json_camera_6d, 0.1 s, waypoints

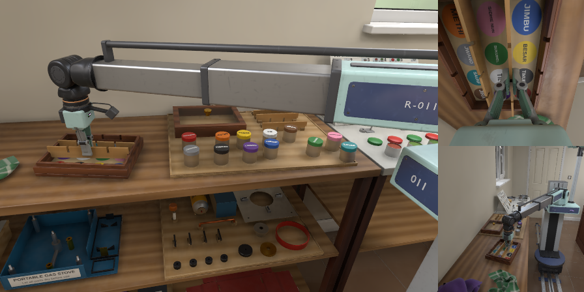R -377 11 846, -2 87 50, 0 50 -87, 4. Base. Camera 487, 4 -87 -49
{"arm": {"position": [-0.377, 0.011, 0.846], "rotation": [1.000, 0.018, 0.005, -0.004, 0.501, -0.865], "gripper": 0.004}, "base": [0.000, 0.000, 0.000]}

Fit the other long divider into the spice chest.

{"arm": {"position": [-0.377, 0.020, 0.850], "rotation": [0.999, 0.035, 0.025, 0.005, 0.478, -0.879], "gripper": 0.000}, "base": [0.000, 0.000, 0.000]}
